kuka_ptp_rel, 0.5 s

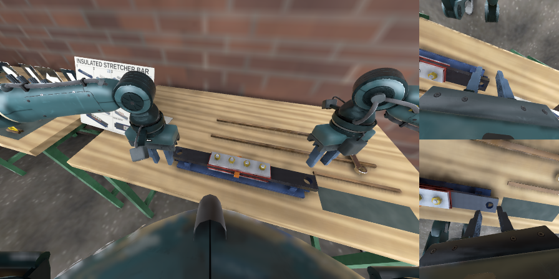R joints 82 74 -74 126 -86 101 -136, 342 -307 128, -4 -3 -100, 14 -99 3, 34. L joints 95 44 -89 125 95 -92 -107, 352 136 120, 0 0 -100, 14 99 0, 32. Torso joints 375. Base. Head 0 46. Camera 110 0 454, 70 0 -72, 0 -100 0

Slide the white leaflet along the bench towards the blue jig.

R: PTP_REL {A1 6.93, A2 -18.10, A3 -8.61, A4 -11.58, A5 5.54, A6 4.31, A7 25.68}
L: PTP_REL {A1 0.10, A2 0.01, A3 0.07, A4 -0.03, A5 0.14, A6 -0.07, A7 -0.02}
SET_torso({t1 -0.9})
